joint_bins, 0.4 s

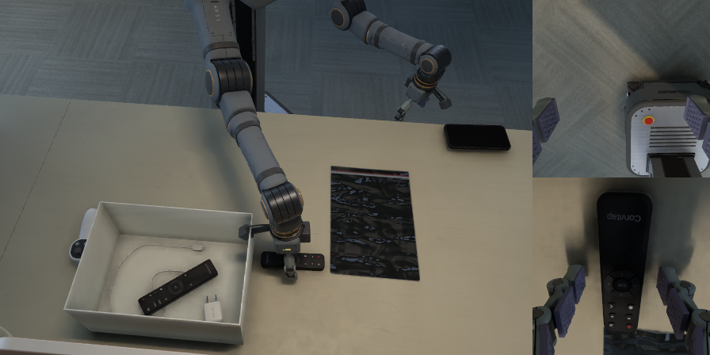R joints 57 23 34 18 -86 114, 657 -431 772, 15 6 -99, -73 68 -7, 66. L joints 17 0 83 0 -102 0, 503 218 659, -4 0 -100, 0 -100 0, 106. Torso joints 613. Camera 908 -734 1704, -41 36 -84, 65 76 1

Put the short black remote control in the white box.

129 128 125 128 129 127 60 128 128 128 128 128 128 255 128
